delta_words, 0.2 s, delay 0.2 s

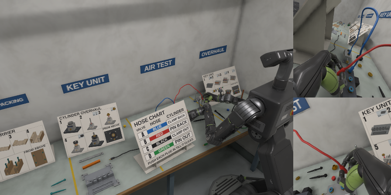R 432 921 1415, -87 49 2, -6 -14 99, 1, tips 17 35 106, 19 57 106, 6 45 62, -10 43 55, -22 42 51. L 221 959 1247, -71 50 50, 61 7 79, 1, tips 17 -35 105, 19 -58 107, 6 -45 63, -10 -44 55, -23 -42 51. Base. Camera 1055, -2 52 85, 100 5 0

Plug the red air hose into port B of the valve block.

R right 0 close 1t501508496i501492495m500500500r500500500l500500500 L left 19 down 2 away 22 tipaway 1 ccw 1 close 1t501492497i502509494m500500500r500500500l501500500 B500500500
